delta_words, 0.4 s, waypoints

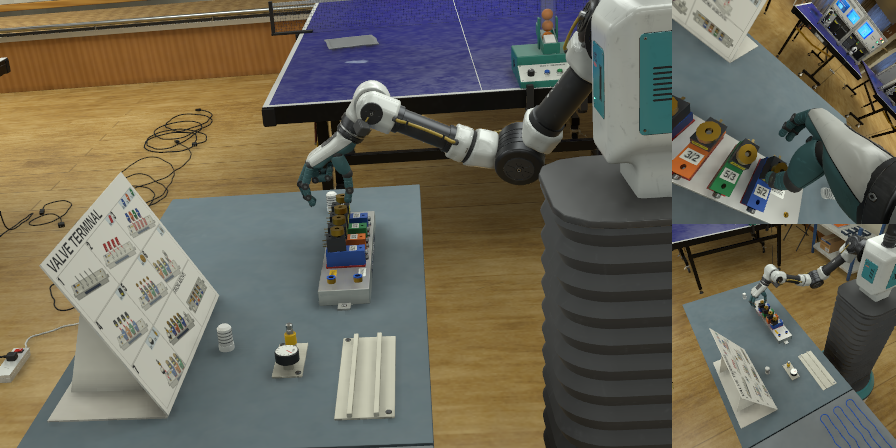R -76 681 1901, 0 100 -1, -100 0 5, 58, tips 16 6 124, 24 79 125, 7 80 125, -10 40 66, -21 39 60. Base. Camera 795, -3 36 93, 100 9 0

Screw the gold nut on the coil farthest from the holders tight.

R left 16 up 1 away 12 tipaway 0 close 14t497514500i500500500m500500500r500500500l500500499 B500500500
